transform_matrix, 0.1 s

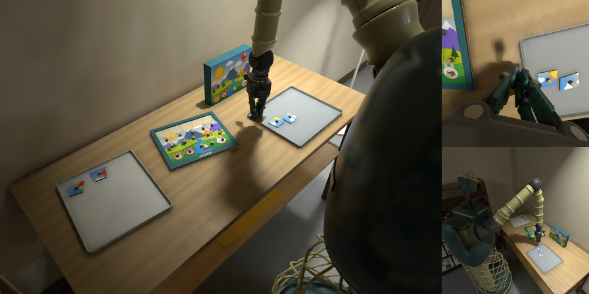R 439 -546 83, -1 0 -100, -86 -51 1, 11. Base. Camera 307 462 859, 19 -69 -69, -96 -27 0
matrix: 0.515 -0.857 -0.008 0.439 -0.857 -0.515 -0.001 -0.546 -0.003 0.007 -1.000 0.083; gripper: 0.011
base: 0.000 0.000 0.000

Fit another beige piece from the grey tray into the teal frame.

matrix: 0.632 -0.775 0.001 0.495 -0.775 -0.632 0.001 -0.523 0.000 -0.002 -1.000 0.085; gripper: 0.000
